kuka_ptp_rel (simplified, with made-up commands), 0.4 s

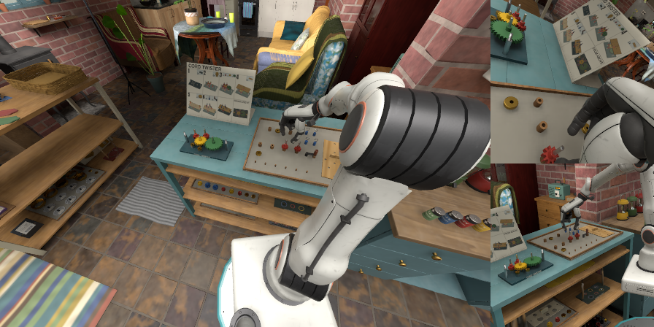R joints 27 8 109 30 59 -102, 591 -119 110, 4 2 -100, 84 54 5, 23, tips 21 35 177, 22 97 178, 9 62 105, -14 57 94, -31 56 85. Torso joints 434. Base. Head -6 51. Camera 17 148 645, 62 -6 -78, -10 -100 0

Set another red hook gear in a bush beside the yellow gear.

PTP_REL {A1 -0.08, A2 0.57, A3 0.67, A4 1.08, A5 -1.08, A6 -0.77}
GRIP(18.1)
SET_thumb({thumb_x -0.3, thumb_y 6.7, thumb_z 0.0})
SET_index({index_x 0.2, index_y -4.8, index_z 0.0})
